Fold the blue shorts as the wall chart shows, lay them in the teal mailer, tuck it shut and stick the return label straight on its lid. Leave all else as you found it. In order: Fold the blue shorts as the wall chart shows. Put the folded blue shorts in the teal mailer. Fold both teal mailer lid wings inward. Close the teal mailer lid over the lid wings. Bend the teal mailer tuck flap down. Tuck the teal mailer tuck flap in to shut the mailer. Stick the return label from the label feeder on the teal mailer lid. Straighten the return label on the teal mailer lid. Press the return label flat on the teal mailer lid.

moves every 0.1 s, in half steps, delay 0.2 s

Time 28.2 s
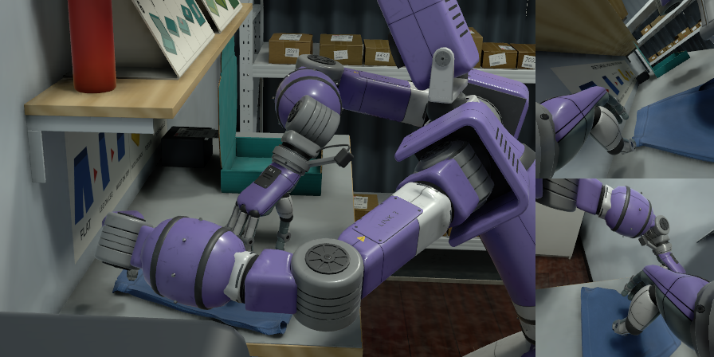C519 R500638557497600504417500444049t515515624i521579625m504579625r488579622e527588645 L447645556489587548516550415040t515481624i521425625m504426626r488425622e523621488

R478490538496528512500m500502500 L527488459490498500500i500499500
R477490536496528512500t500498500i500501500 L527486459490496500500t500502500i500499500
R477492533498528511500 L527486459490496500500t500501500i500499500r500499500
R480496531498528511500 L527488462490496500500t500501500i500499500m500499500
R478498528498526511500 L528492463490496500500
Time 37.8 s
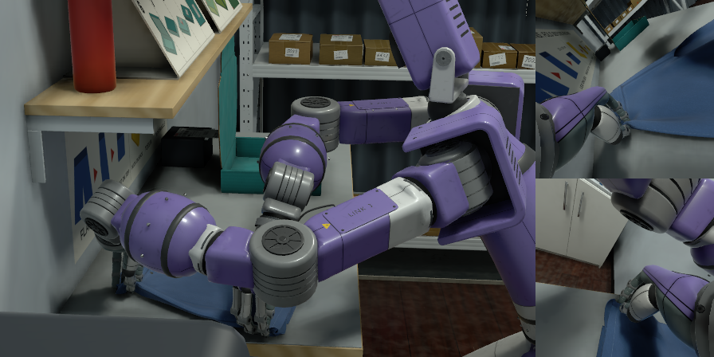C519 R501663535501600503449503414000t515546621i523557625m503556625r488552622e525607628 L443662568492599507495507400000t516456622i522442625m503445624r488448622e507624508

Rt506534478i497475488r500499500 Lr500501500
R497496502e500506500 L497502500
R498484504e500504503 L498496501502498499500
R499472506 L498488504r500501500
R500466507500502500500 L501480504503498500500m502512494
R501460509 L501476509504498499500
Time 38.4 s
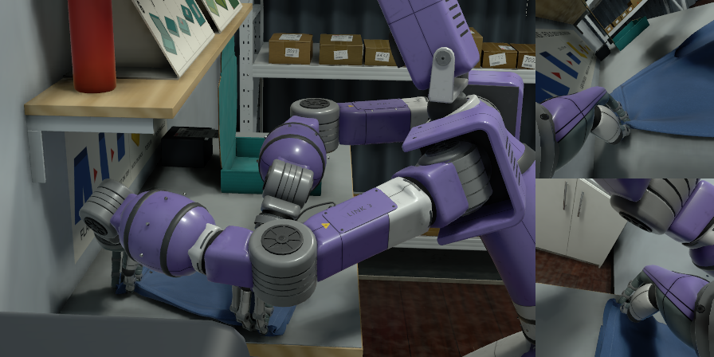C519 R501660535502600503449504414000t514547621i521557625m503555624r488552622e525607629 L443662568493599508496508400000t515455622i522442626m503445624r488449622e507623508

R503460510 L501478509504498499500
R502456513 L501476512504498499500
R502454516501502502500 L503474510506498501500
R504452519e502460516 L502474513507500500500
R506450523e503452522 L503474515507500500500
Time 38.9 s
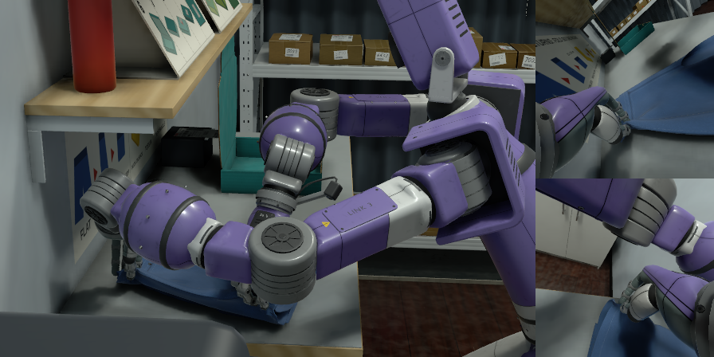C519 R501649538501600503448503415000t514547621i521557625m502555624r488552622e525600632 L444655571493599512497511401000t515455622i522441626m503445624r488449622e507622507

R505446528e505442528 L504472519508498501500
R506444533499502498500e511438534 L503470522508498501500
R507444537e514440537 L503470525510498500500
R509450540499502498500e514452541 L504474527510498500500
R508452543497502500500e512468545 L505476528510498500500
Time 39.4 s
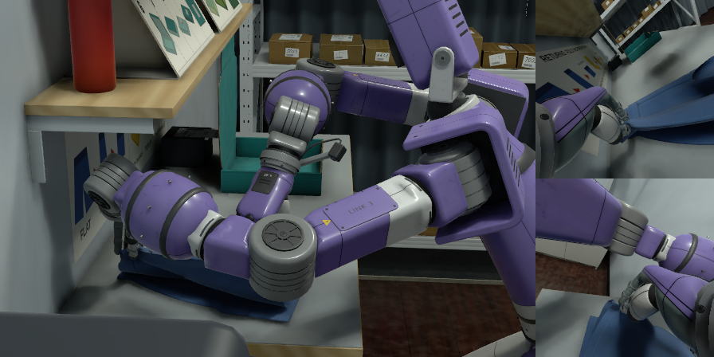C519 R503635546501600503446503416000t514547621i521557625m502555624r488552622e527585640 L445648576492598519498519402000t515455622i522441626m503445624r488449622e506621508

R510462545e508490546 L505482528510498500500
R508466546e507498549 L505484528510496500500
R507468549500502500500 L505484531509496499500
R510470549 L506486533507498500500
R511474551498502501500 L507488534507498500500
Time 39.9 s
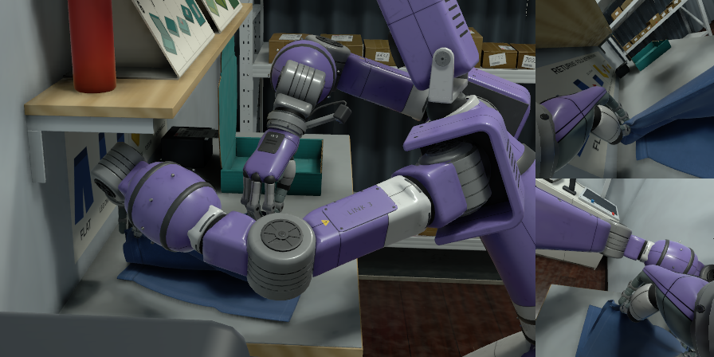C519 R505624557501600501445501416000t514547621i521557625m502555624r488552622e530581653 L446642584491596527501527404000t515455622i522441626m503445624r488450622e506621509

R510478549497504500500 L506490533506498498500
R509484547 L505492531504498499500
R508490546502502499500 L505496531503498500500m501513494
R508496543 L505500528
R508498539500502500500 L504500527500498500500i497528486
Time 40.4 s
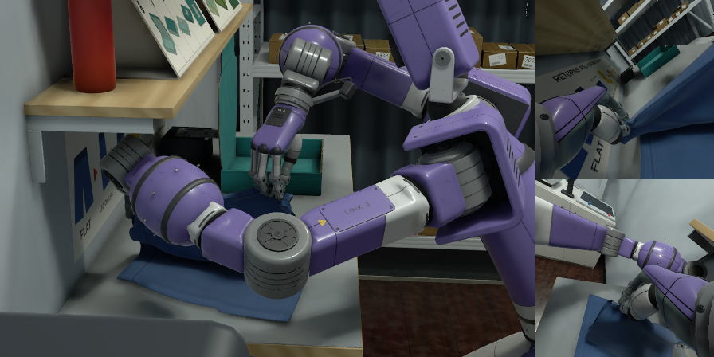C519 R508618571500600500443500418000t514547621i521557625m502555624r488552622e535580666 L448639593491594532503532405000t515455622i522441626m503445624r488450622e505622512

R507500534 L503502525t506465478m503512494
R507502534500502500500 L505502524497500500500
R506504533502502499500 L503504522496500501500e493490510
R506504530502502499500 L502504520496500501500
R507506527500502500500 L503504518497500502500
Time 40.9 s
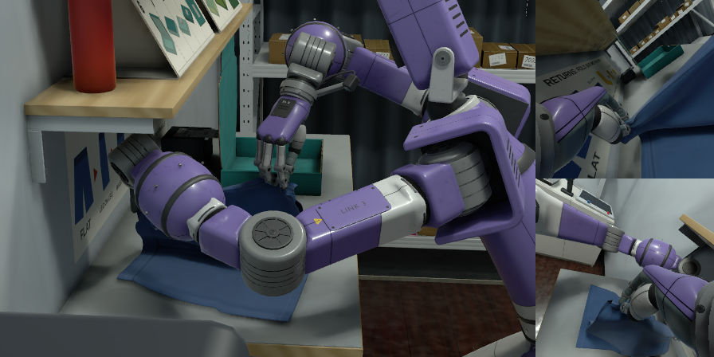C519 R510618581500600500442500419000t514547621i521557625m502555624r488552622e538581675 L449639600491595531503531405000t516455622i523441626m504445625r488450622e503622515

R506508525500502500500 L504506517497500502500
R505508524 L504508517496500501500
R502510520 L503508515496500501500
R504512519500502500500e513500518 L502508513
R504508512 L501506509498500501500
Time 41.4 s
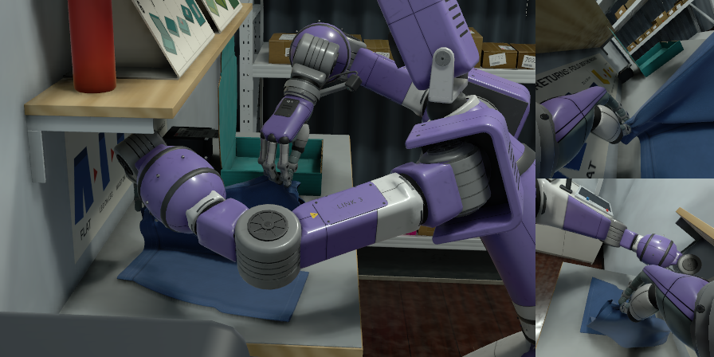C519 R512620588500600500441500419000t514547621i521557625m502555624r488552622e542584681 L450641604490596527503527404000t516455622i523441626m504445625r488450622e502621518

hold
hold
hold
R500500500
hold
hold
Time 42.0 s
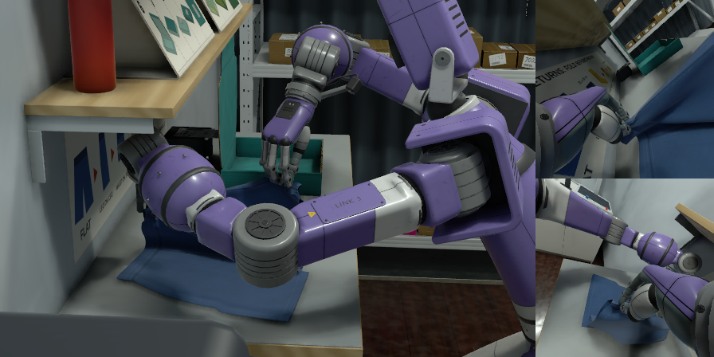C519 R512621590500600500440500420000t514547621i521557625m502555624r488552622e543583682 L450642606490596526503526404000t516455622i523441626m504445625r488450622e501621519

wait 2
R498502494 L498500497
R498502487 L497502492502500499500
R498504480500498500500 L496502488
R497504478 L498504487502500499500
R494506475503498500500 L498504484503500500500
R495508472503498500500 L497506482504500499500
R495510469 L496506483504500499500
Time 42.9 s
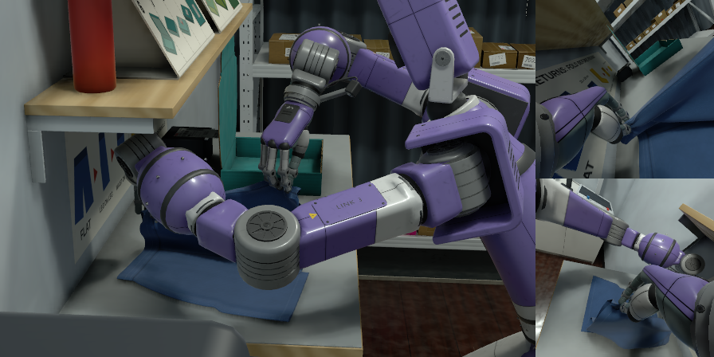C519 R511622586501600501441501419000t514547621i521557625m502555624r488552622e540583678 L450642603490596527503528404000t516455622i523441626m504445625r488450622e502622517

R495512469500498500500 L495506482
R494516467500496500500 L496508481504500499500
R495518465 L498508480
R495518462503498500500 L495510479504500499500
R493520463503498500500 L494510477
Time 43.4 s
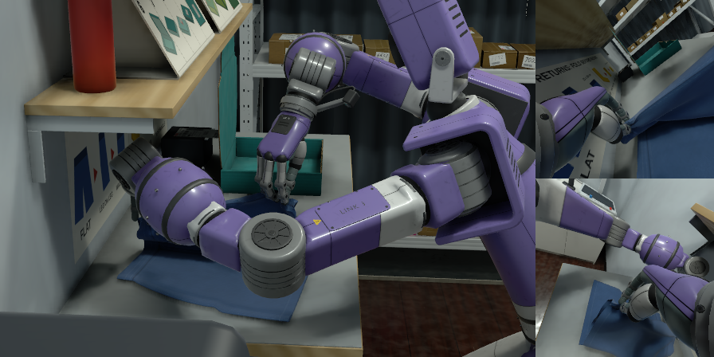C519 R510626577501600502443502418000t514547621i521557625m502555624r488552622e535584669 L449644598491595531503531405000t516455622i523441626m504445625r488450622e504624513

R492522461503498500500 L495512476504500499500
R494526460502496499500 L495512476
R494530460 L495514476503500498500
R493534459503498500500 L494516477
R493538459503498500500 L494520477503500500500
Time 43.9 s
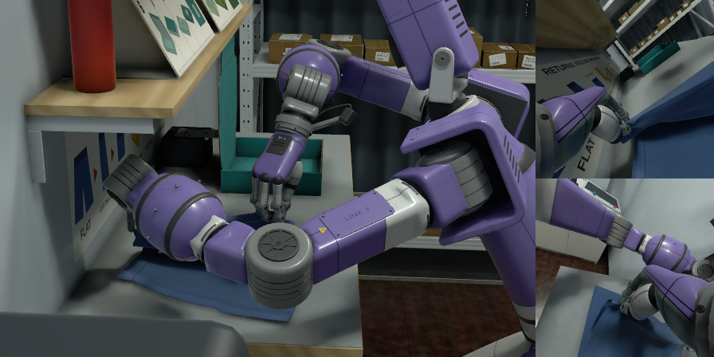C519 R508632567501600504445504416000t514547621i521557625m502555624r488552622e530586659 L447647592491594534503534406000t516455622i523441626m504445625r488450622e507626510

R493540459e489510456 L495518476
R493540463502498499500e491512463 L496518481
R494538467 L496518483502500499500
R495538472501498502500 L497516485
R495536476 L497516485
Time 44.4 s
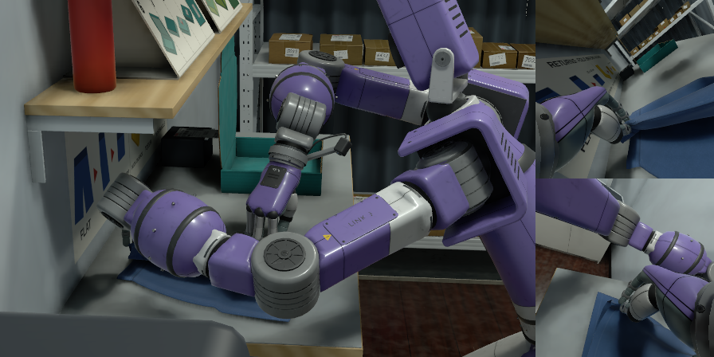C519 R506642556502600507447507415000t514547621i521557625m502555624r488552622e527590647 L446652587491593536503536407000t516455622i523441626m504445625r488450622e508629508

R498532480 L496512488
R496530483500498500500 L499512491499500498500
R497532485e495532486 L499512491
R498528487e495544493 L497510492
R500524490 L499508496
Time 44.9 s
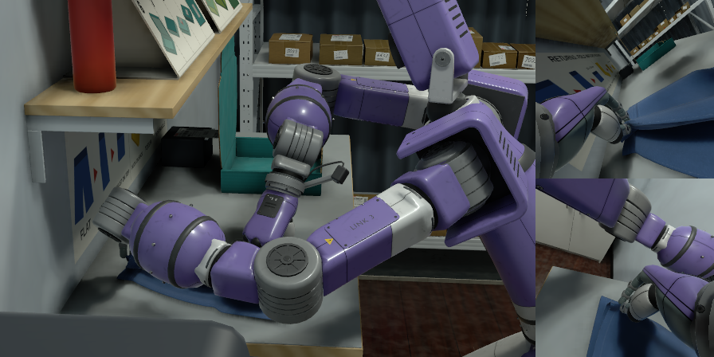C519 R505652550502600508448507415000t514547621i521557625m502555624r488552622e525597642 L445656583493593536504536407000t516455622i523441626m504445625r488450622e509630507

R499522491 L500510497
R498520494 L499508496
R499516496498498501500 L498506497500502497500
R500510497
R500504500500500500500 L500500500500500500500
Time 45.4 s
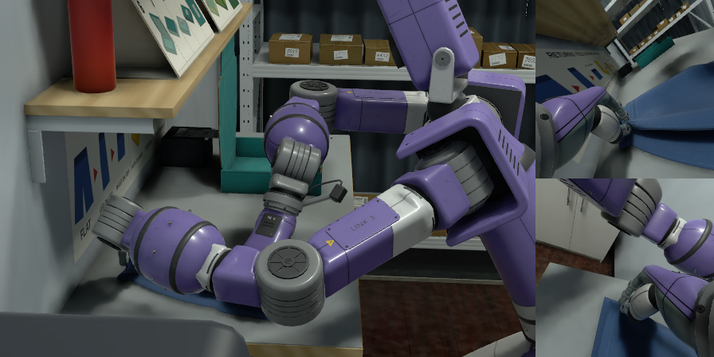C519 R504658548502600507448507415000t514547621i521557625m502555624r488552622e525602640 L445658582493593536504536407000t516455622i523441626m504445625r488450622e509631508

hold
hold
hold
R502500496 L500500497
R505500494 L501500494
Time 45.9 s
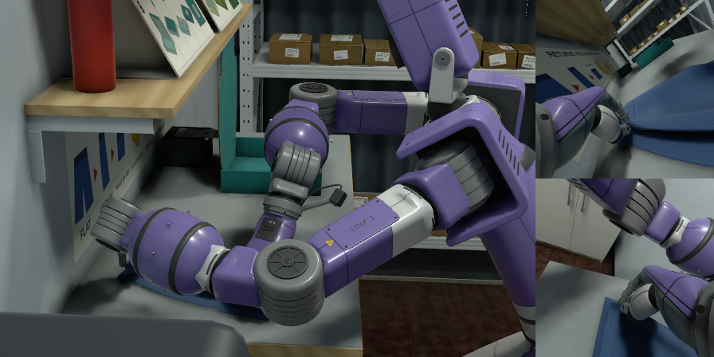C519 R504659548501600507449507414000t514547621i521557625m502555624r488552622e525603640 L445658582494593536503536407000t516455622i523441626m504445625r488450622e509631508

R507500493 L501500494
R507500493t507533479 L501500494t505466478
Rt505524487i499480492m502492496r500501500 Lt503474486i497522490m500509495r500499500
Rt503505498i500491497m502498499r500504500 Lt500493497i498511496m500503498r500495500
Rt501491503i500499500m501502501r500506500 Lt499507502i500503499m500498500r500493500
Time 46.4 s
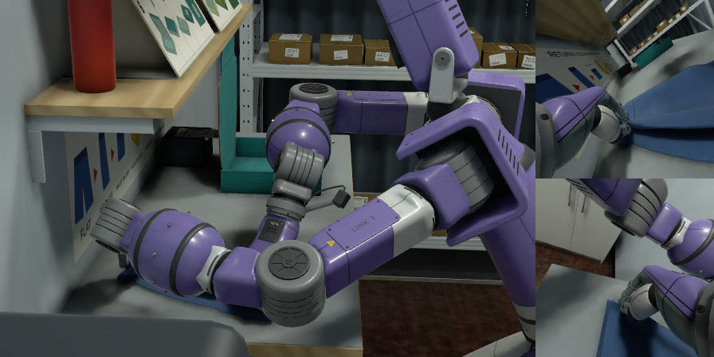C519 R505659546501600507449507414000t514547621i521557625m503555624r488552622e525602638 L445658580494593536503536407000t516455622i521441626m504445625r488449622e510631507

Rt501488503i499501500m501503501r500506499 Lt499510503i502501500m501496501r500493500
Rt501486503i499504500m500505500r500506500 L500498500t499512502i500498500m501494501r500494500
Rt500493501i499503500m500503500r500502500 L500496500i500498500r500497500e498492497
R500498500t500494500i500505500m500505500r500505500 L500496500t500506500i500495500m500495500r500495500
R500496500t500499500i500502500m500502500r500502500 L500496500t500501500i500498500m499499500r500498500
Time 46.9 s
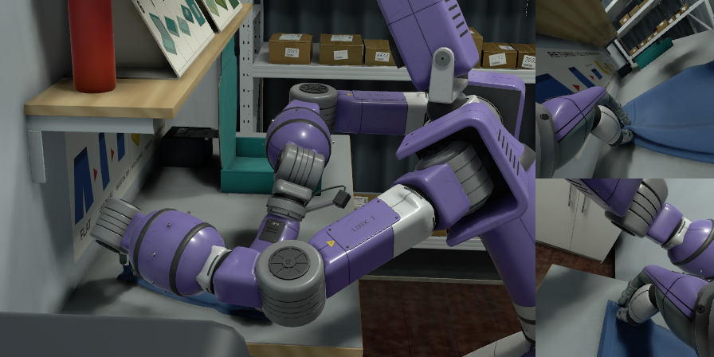C519 R506659546501600507449507414012t515533625i521560625m504560625r488560622e525602638 L445658581494593536503536407013t515468625i521440626m505440626r488440622e510630507

Rt500495500i500506500m500506500r500506500 L500496500t500504500i500494500m499495500r500494500
R500496500t500498500i500502500m500502500r500502500 L500494500t500501500i500498500m500498500r500498500
R500492500t500495500i500505500m500505500r500506500 L500492500t500504500i500495500m500495500r500495500
R500490500t500498500i500502500m500501500r500502500 L500490500t500501500i500499500m500499500r500498500
R500484500t500496500i500504500m500504500r500504500 L500484500t500504500i500496500m500496500r500496500
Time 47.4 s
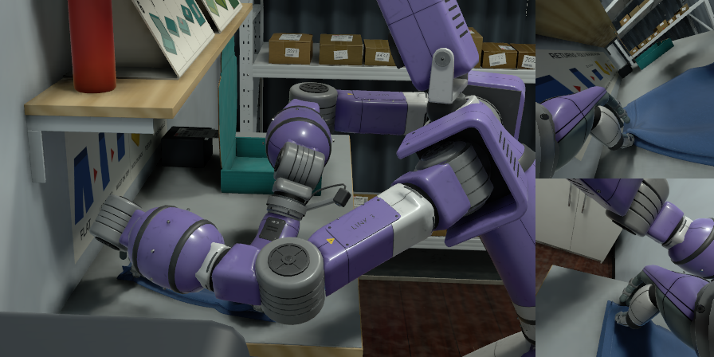C519 R506657546501600507449507414022t515528625i521565625m504566625r488566622e525602638 L445657581494593536503536407022t515472625i521435626m504435626r488434622e510629506

R500478500t500498500i500502500m500502500r500501500 L500478500t500501500i500499500m500499500r500499500
R500470500t500497500i500503500m500503500r500503500 L500470500t500503500i500497500m500497500r500497500
R500466503500502500500 L500466497i500499500m500499500r500499500
R493460510500512500500t500496500i500504500m500504500r500504500 L503468483503496500500t500503500i500497500m500497500r500497500
R487456516498522501500t500498500i500502500m500502500r500502500 L505468465504492502500t500501500i500499500m500499500r500499500
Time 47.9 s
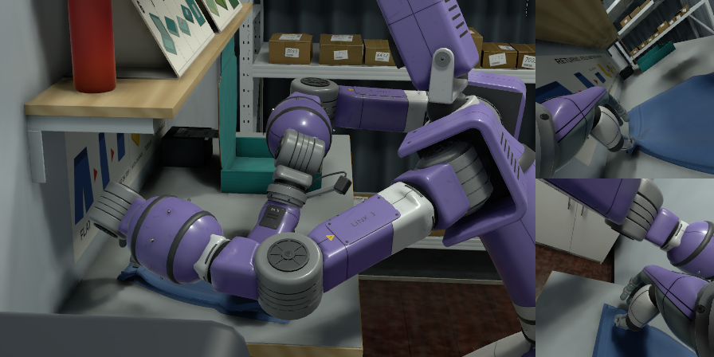C519 R506651546501600507448507415031t515524625i521570625m504570625r488570622e525598639 L445650580494593536503536407030t515475625i521431626m504431626r488430622e509627506

R485458523498528501500t500496500i500504500m500504500r500504500 L508472453505492504500t500503500i500497500m500497500r500497500
R484460526498530501500t500498500i500501500m500502500r500502500 L510474451505492504500t500502500i500499500m500499500r500499500
R481468528498532504500t500495500i500504500m500504500r500504500 L511478450505490504500t500503500i500497500m500497500r500497500
R481478528497532507500t500498500i500502500m500502500r500501500 L513484449504492502500i500499500m500499500r500499500e536486457
R480482531497532507500t500496500i500504500m500504500r500504500 L515490445503492500500t501502500i500498500m500498500r500498500e534482459
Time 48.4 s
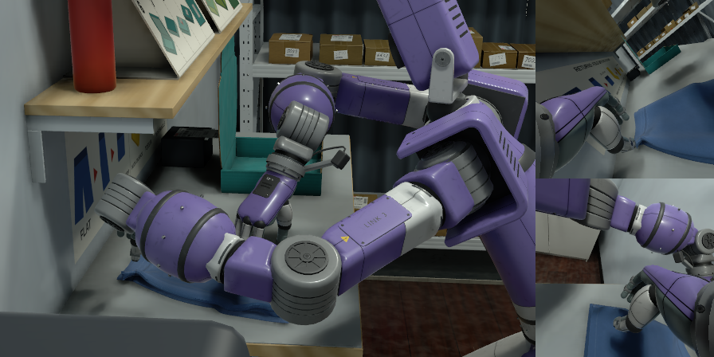C519 R501640552501600505429504430040t515519625i521574625m504575625r488575622e526591643 L447642569488591539510540409036t514479625i521428626m504428626r488427622e516624496

R480486531499530508500t500498500i500502500m500502500r500502500 L516492447502494499500e532480463
R480488534498532511500t500496500i500504500m500504500r500504500 L519494447499494498500t500502500i500498500m500498500r500498500e533480464
R480486534496532512500t501498500i500502500m500501500r500502500 L520494445497494500500e537484466
R480488534496530512500t501497500i500503500m500503500r500503500 L522494445496496498500t500502500i500498500m500498500r500498500e535484470
R480492534498530514500 L524496447495498496500e534476471
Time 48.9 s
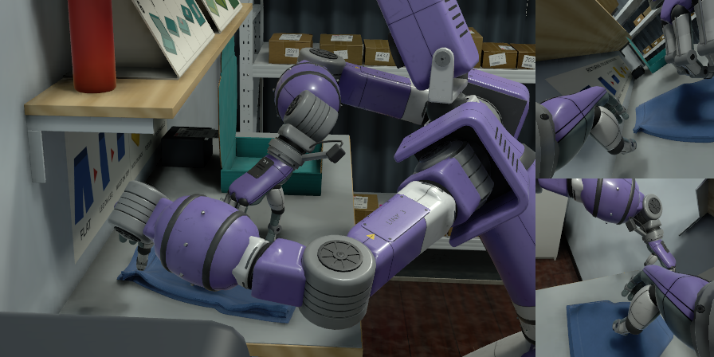C519 R496636561493600502411495455049t515515625i521579625m504579625r488580622e528586647 L451640554485591539515541410041t515481625i521425626m504425626r487424622e525619485

R481494535498530514500t500497500i500502500m500502500r500502500 L525498448495498496500t500502500
R481494533498528511500i500502500m500502500r500502500 L525496448496496498500i500499500m500499500r500499500
R483498532498526511500m500501500 L524498451496496498500
R485500528500524510500 L522500458
R490500517499516506500 L514500475499498498500
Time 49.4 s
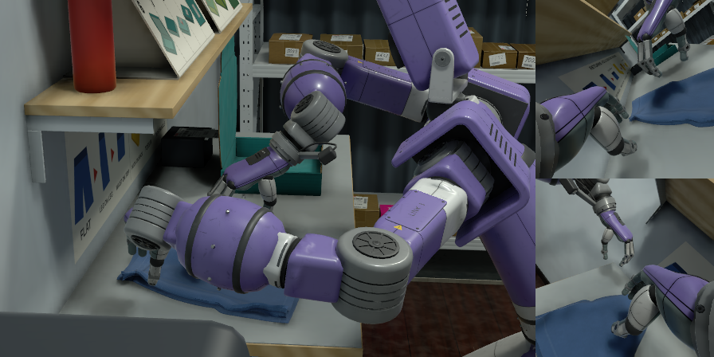C519 R490634570482598503403483480055t515512625i521582625m504582625r487583622e529583650 L458639540485593534519537409045t515483625i521423626m504423626r487423622e535612478

R496500505
hold
hold
R481508511500504497500t500499500i500501500m500501500r500501500
R458516524498510494500t500497500i500502500m500503500r500502500
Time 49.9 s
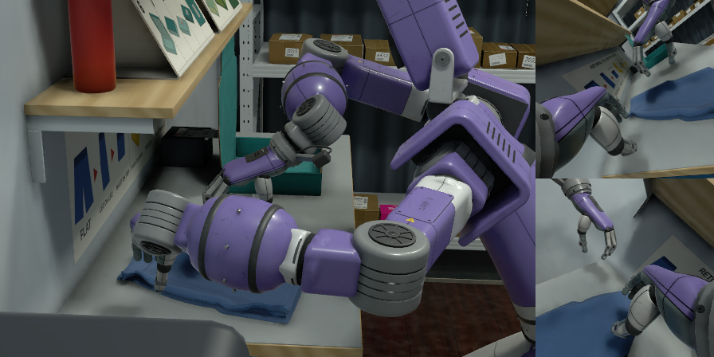C519 R489634573480598504403481487056t515512625i521582625m504582625r487583622e529583649 L460639536486593534520536409045t515483625i521423626m504423626r487423622e538610476

R441522534497516492500r500502500
R433526537494518492500i500502500r500502500
R428530536494518492500t500498500i500502500m500502500r500502500
R422532538496520491500t500498500i500502500r500502500e490544497
R418532536496520491500r500502500e488562489
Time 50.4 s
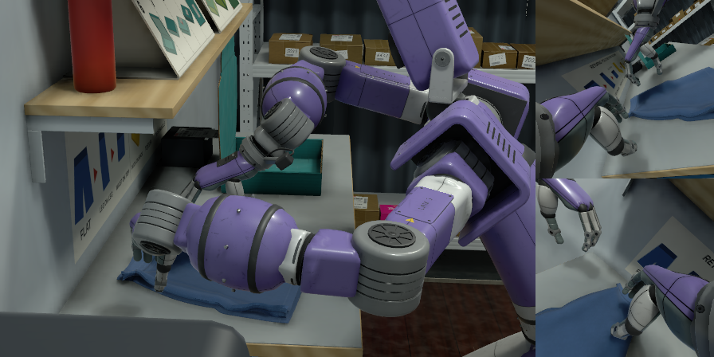C519 R474640581488599503401487501061t515509625i521585625m504585625r487585622e528589652 L460639536486593534520536409045t515483625i521423626m504423626r487423622e538610476

R417536534496518491500t500498500i500501500m500501500e489556481
R421534531497514492500t500499500i500501500e493540476
R426532527497510492500e492526464
R438526519498508494500e494518460
R449520514499508496500
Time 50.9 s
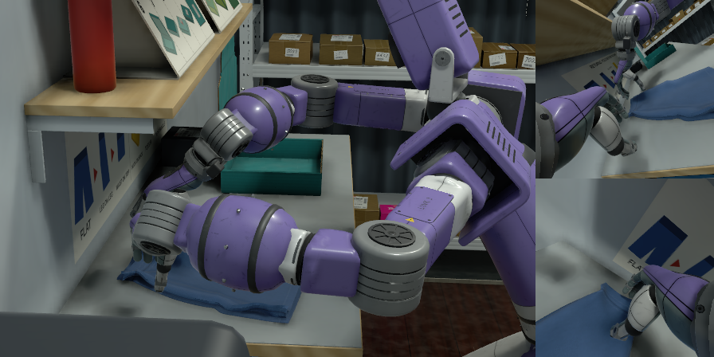C519 R453650590498600501401498517065t515507625i521587625m504587625r487587622e525601646 L460639537486593534520536409045t515483625i521423626m504423626r487423622e538610476

R470514506
hold
hold
R500498500
hold
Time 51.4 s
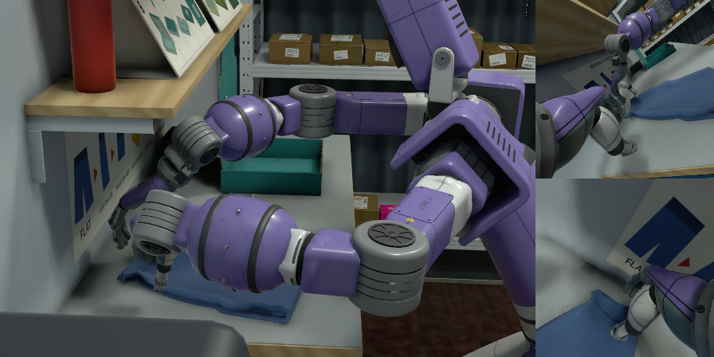C519 R446653592500600501402500520065t515507625i521587625m504587625r487587622e525603640 L460639537486593534520536409045t515483625i521423626m504423626r487423622e538610476

hold
R500514500
R502528499
R502536499
R503532500
R503520500
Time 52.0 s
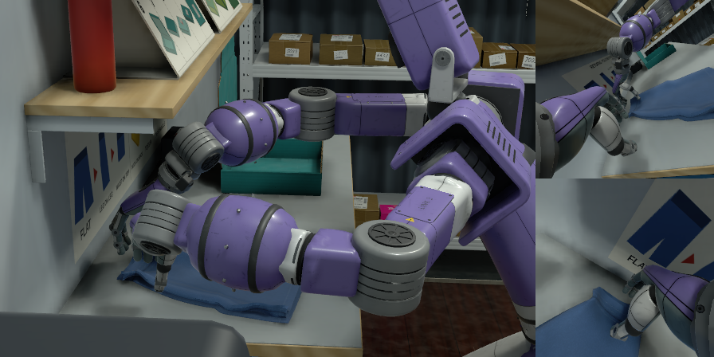C519 R446657592500600501402500520065t515507625i521587625m504587625r487587622e525606641 L460639536486593534520536409045t515483625i521423626m504423626r487423622e538610476

R500506500
hold
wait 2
R500504500
R500506500
R500508500
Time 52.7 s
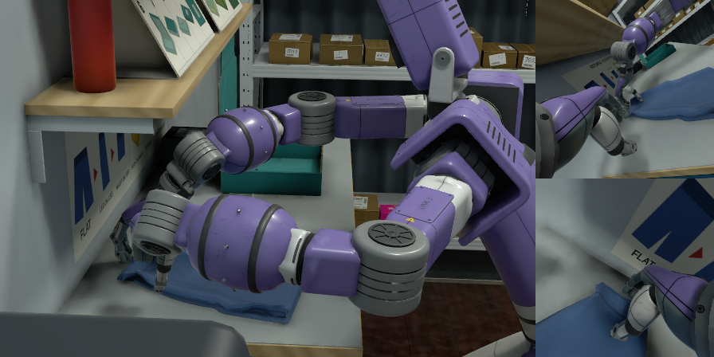C519 R446660592500600501402500520065t515507625i521587625m504587625r487587622e525607641 L460639536486593534520536409045t515483625i521423626m504423626r487423622e538610476

R500508500
R500508500
R500506500
R500508500
Rt500502500i500499500m500499500r500499500
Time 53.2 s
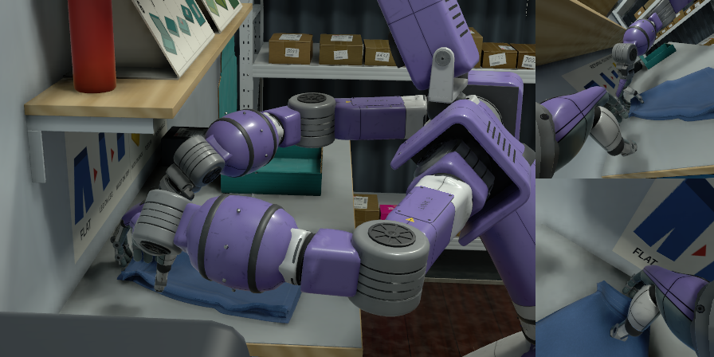C519 R446662592500600500402500520065t515507625i521587625m504587625r487587622e525608640 L460639536486593534520536409045t515483625i521423626m504423626r487423622e538610476

Rt500505500i500497500m500498500r500494500
R500508500t500502500i500498500r500498500
Rt500507500i500496500m500498500r500495500
Rt501520498i500490499m500494499
Rt502531495i499484498m500491498r500496500
Rt502530495i499486498m500491498r500495500
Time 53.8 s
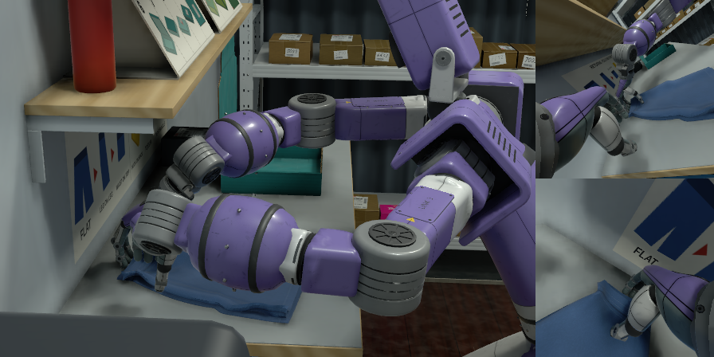C519 R446662592501600500402501520061t515508624i521583625m504584625r487582622e525608640 L460639536486593534520536409045t515483625i521423626m504423626r487423622e538610476

Rt502517497m500492499r500492500
Rt500505499i500496500m500495500r500492500
Rt500496502i501500501m500499501r500497500
Rt499487503i501507502m500504502r500504500
Rt499482503i500510501m500507501r500508500
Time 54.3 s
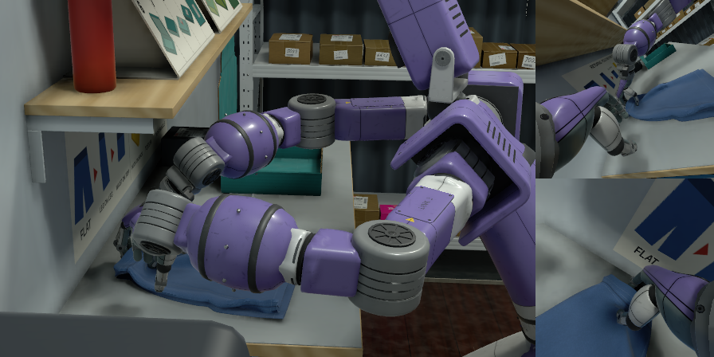C519 R446662592500600500402500520023t516533621i520569624m504572624r487573622e525608640 L460639536486593534520536409045t515483625i521423626m504423626r487423622e538610476

Rt499481503i500510501
Rt499481502i500507500m500504500
Rt499482501i500502500
Rt499483500
Rt499486500
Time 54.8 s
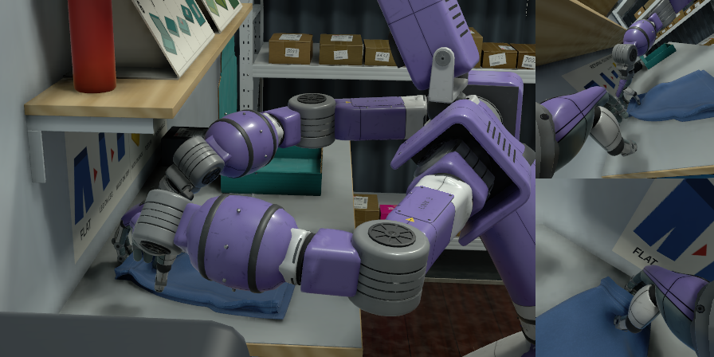C519 R446662593500600500402500520046t515519624i521581626m504580625r487580622e525608640 L460639536486593534520536409045t515483625i521423626m504423626r487423622e538610476

R503508498500500500500t499489500
Rt500498500i500498500m500498500r500498500
Rt501511500i500494500r500495500
Rt502524496i500488498m500494499
Rt503534492i500483497m501491498r500496500
